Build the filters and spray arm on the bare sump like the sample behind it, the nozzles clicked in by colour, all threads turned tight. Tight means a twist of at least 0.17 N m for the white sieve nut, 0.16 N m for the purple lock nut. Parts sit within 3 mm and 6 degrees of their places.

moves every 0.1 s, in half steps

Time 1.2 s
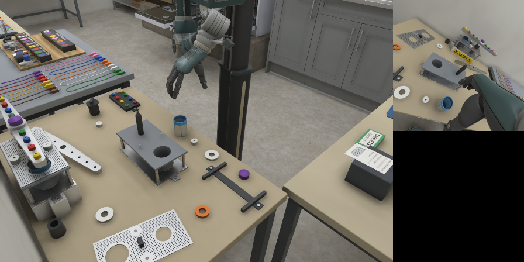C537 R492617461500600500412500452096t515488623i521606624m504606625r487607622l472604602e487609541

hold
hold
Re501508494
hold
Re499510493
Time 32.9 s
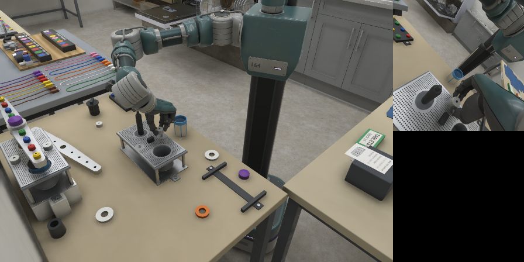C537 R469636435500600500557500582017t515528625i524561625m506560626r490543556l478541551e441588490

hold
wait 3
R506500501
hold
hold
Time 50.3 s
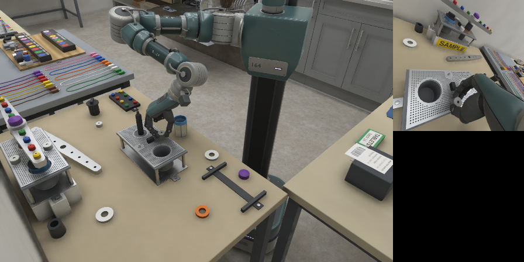C537 R470640434501600498401501510016t519531624i524559624m506564625r489543555l478542551e440572494

R500504510507610502500e532456415
R502502509505580503500e525458444
R503500508504538502500e513480474
hold
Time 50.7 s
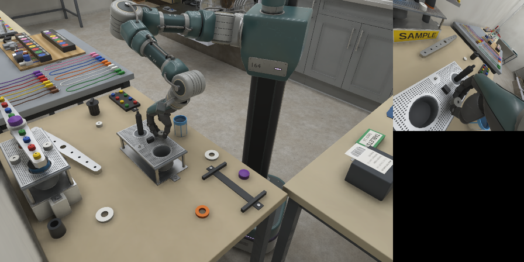C537 R470640434500600499416501554016t518530624i524559625m506563625r489543555l478542551e445565483

Rt494511497
Rt495510498m500494498
R503496508503492500500t498504499i500499500m500497499
R505490509503480500500t501500500i500501500m500501500
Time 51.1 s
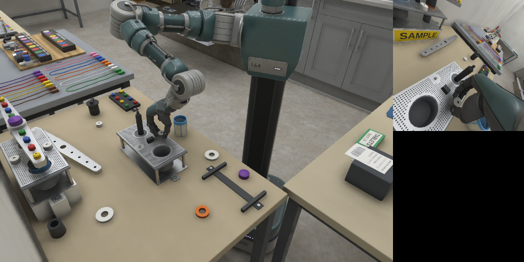C537 R470639434501600499414501551017t518529624i524560625m507563625r489543555l478542551e445565483

R505486509503448500500t500499500i500501500
R504484505501410502500t500499500i500502500m500502500e486488552
R502486503501388502500t499499499m500503500e480494577
R502492503500382500500t499497499i500503499m500504500e477504606
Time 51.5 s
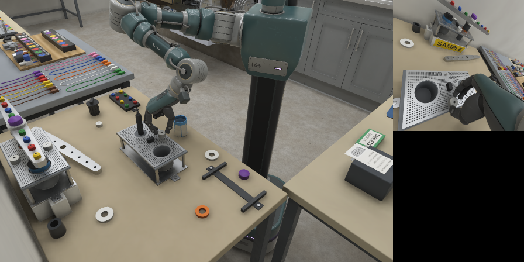C537 R470637435501600500400501491022t518527624i524562625m506566625r489543555l478542551e442564492

R504498502500382500500t499498500i500505500r500499501l500499501e476534627
R504500502500382500500t499498500i500505500m500502500r500499502
R501500502498386501500t498499501i500504501m500502501r500498506l501498505
R501498502497392500500t498499500m500501500r500499504l501499503
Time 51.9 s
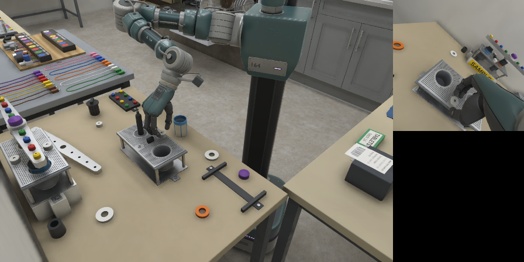C537 R470637435500600501438501422029t516525624i524568625m506569625r490541559l478540554e439572519

R503498500497400500500m500501500r501498504l501499506
R503498500498408501500i500501500r500499505
R500498500498412501500l501499504
R500498500499416498500r500501503l500500502
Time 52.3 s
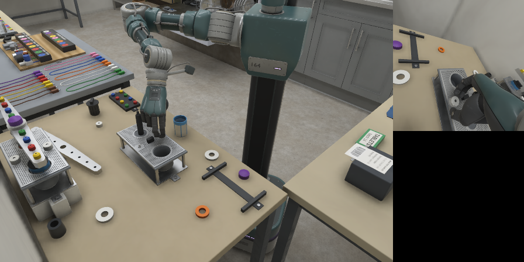C537 R470637436499600501491501400030t515524624i524569625m507569625r490540564l479539558e441579536

R500500500499418498500r500500502
R500500500499420498500r500500501l500500501
R500498500497418500500r500500501
R501498502499416498500
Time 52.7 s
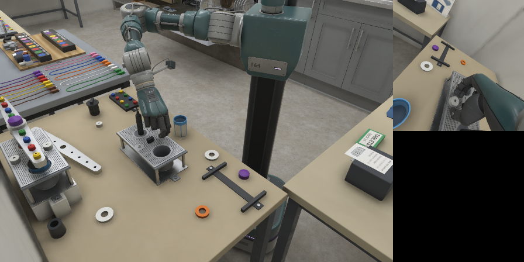C537 R469637435500600500554500416030t515524624i524569625m507569625r490540566l478539560e441579535

R503498500499412498500
R503498500500400500500
R503498500500390500500
R504498499499384498500
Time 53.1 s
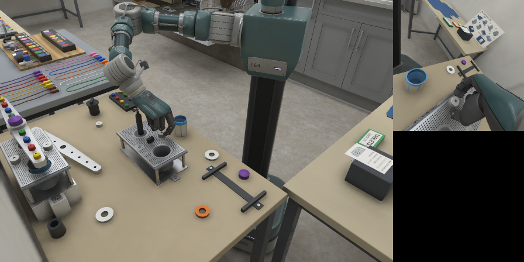C537 R469637435500600500596500472030t515524624i524569625m507569625r490540566l478539560e438576521

R503500500499382498500
R503500500499382498500e505490391
R503498500500384500500
R503498500500384500500e518482404
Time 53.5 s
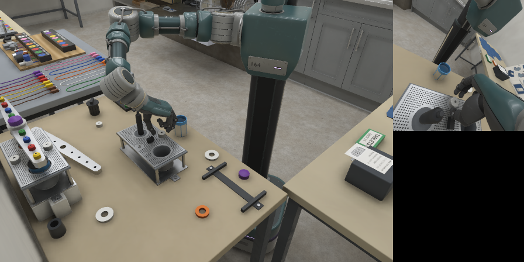C537 R470637435501600499585499552030t515524624i524569625m507569625r490540566l478539560e439574499

R503502500501388502500e523478413
R501510502500412503500
R502520503500442503500
R501518504500472500500
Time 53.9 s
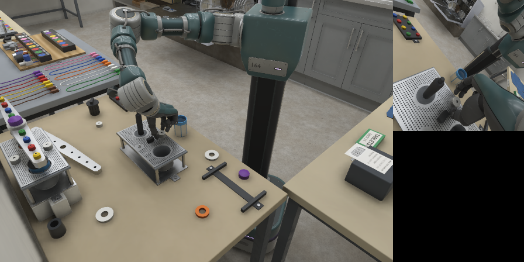C537 R470640435501600500545500589030t515524624i524569625m507569625r490540566l478539560e443572486

R501508502501490502500
hold
hold
R503498500500502500500t500502500i499497500m500498500
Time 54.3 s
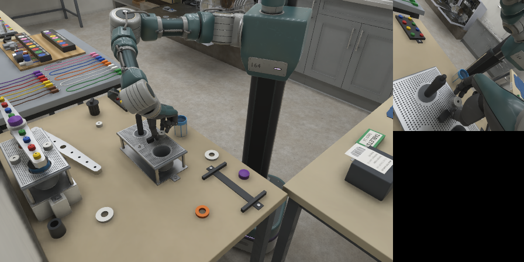C537 R470640435500600500543500590030t515524624i524569625m507569625r490540566l478539560e443572485

R501498502500506500500t500504500i499495500m500496500
R501498502500510500500i500495500m500496500
R501500502500520500500t500504500i500495500m500495500
R503500500498554501500t500503500i500495500m500495500e491500530
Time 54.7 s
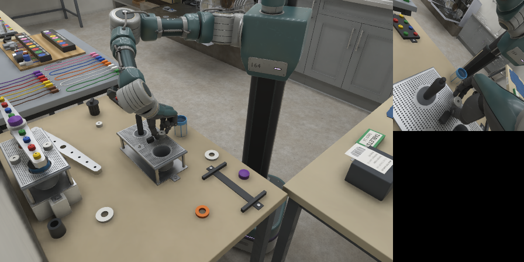C537 R470640435500600500553499585020t515528624i524563625m507565625r490540566l478539560e442572486

R502500503498588501500t500503500m499500500
R502498503498606501500t500501500i500499500m500498500
R501500502500612500500t501506499i499498499m500496498r500500498l501500498e483512588
R503500500500612500500t501510497i499496498m500493497r500500497
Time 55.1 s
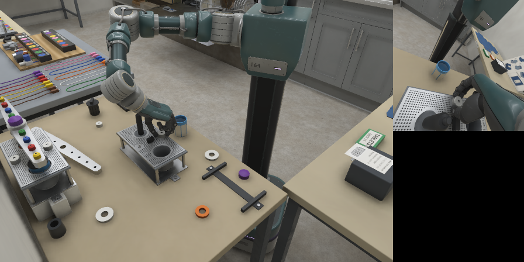C537 R469640435500600500594500535019t515530624i524562626m507566626r490540566l479539560e439574501

R503500500500610500500t501510497i499495498l501500497
R503498500498610501500i499494498r500500497l501500497
R502498499498610501500t500509497r500500497e507510605
R500498500498606501500r500500497l501500498
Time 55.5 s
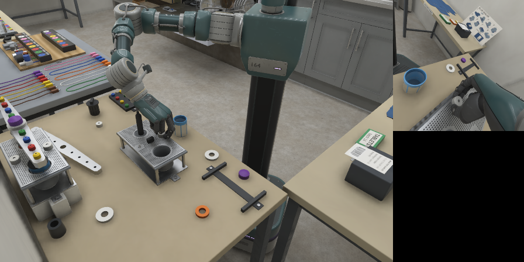C537 R470640436500600500586500449017t516531624i524561625m506565625r490540562l479539556e439576521

R500498500498600501500r500500497l500500498
R500498500500592503500
R500498500500584503500r500501497l500500498
R500500500500580503500
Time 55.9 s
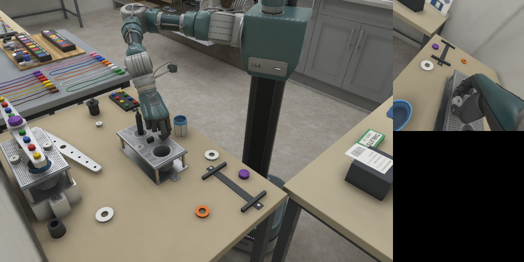C537 R470640435501600500539500408017t516532623i524562625m506565625r490540559l479539553e441580535

R500500500501580502500
R498500501501580502500r499501498l500501499
R498500501502580503500
R498500501501586504500
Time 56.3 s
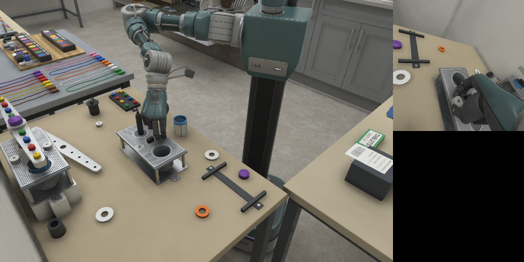C537 R471640435501600500483500401017t516532623i524562625m507565625r490541557l479540552e441581536

R497500502501590504500t499508498r500502499l500501499
R498500504502598503500
R497500502504606505500
R492502506504614505500
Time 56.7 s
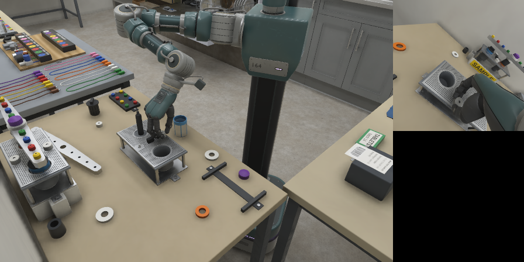C537 R471639434500600498424499435015t515532623i523559624m508566626r490543556l478541551e438577519

R491506507504616502500t501507498i500499500l500501500
R493508511506616501500t499509498i500498500m498491498e515492371
R497506510506614501500t497509497m499491497e522482383
R500504510507612502500t495510497i499497499m499493498e527460399
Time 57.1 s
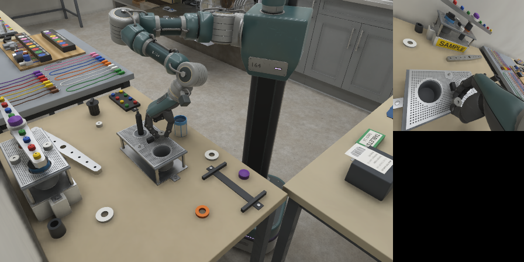C537 R470640434501600498401501510015t519531624i524559625m507564625r490543556l478542551e440574494

R500504510507610502500e532448415
R502502509507580502500e525460444
R503502510504538502500e513482474
Rt494510497
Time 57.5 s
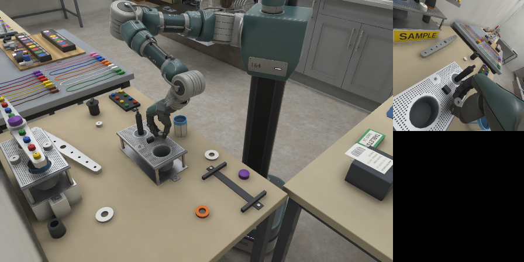C537 R469640434500600498416501554015t518531624i523559624m506564625r490543556l478542551e445566482

hold
Rt494510497i500499500m500495498
R505498509504492499500t497504499m500497499
R505492509504480499500t500499500i500501500m500501500
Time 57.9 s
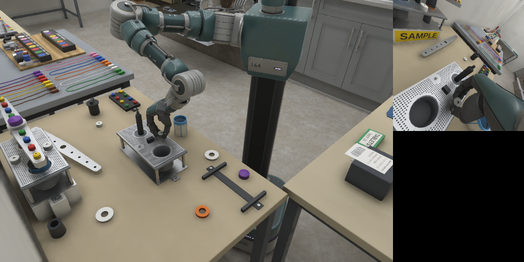C537 R470639434501600499414501551016t519530624i524559625m506564625r490543556l478542551e445565483

R505486509503448500500
R506484508501410502500t499499500i500501500m500502500e486488552
R504486505500388500500t498499500i500501500m500503500e481494579
R502494503500382500500t499497500i500503500m500504500e479508601
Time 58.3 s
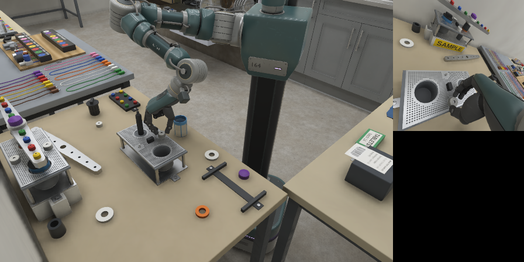C537 R470637435501600500400501492021t518528624i524562625m506566625r490543556l478542551e442564493

R504498502500380500500t500498500e475534630
R504500502500380500500t500498500i500504500m500502500r500500501l500500501
R501498502498386501500t499499500i500503500m500501500r500499502
R501498502498392501500i500503500
